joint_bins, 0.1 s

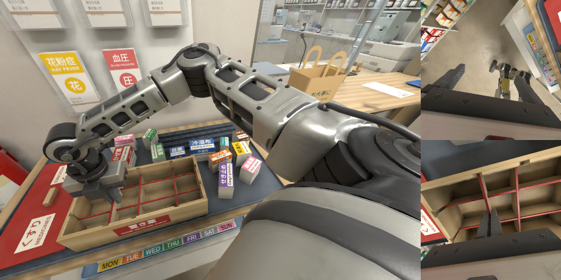R joints 98 16 -112 92 -83 71 -77, 437 -32 66, 0 0 -100, -50 -87 0, 3. L joints -2 87 19 131 99 -104 52, 289 350 196, 0 0 -100, 17 -99 0, 110. Torso joints 384. Base. Head -46 41. Camera 99 -61 466, 53 -55 -65, -72 -69 0

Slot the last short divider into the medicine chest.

125 127 127 127 126 126 128 0 128 128 128 128 128 128 128 255 128 128 128 128 128 128
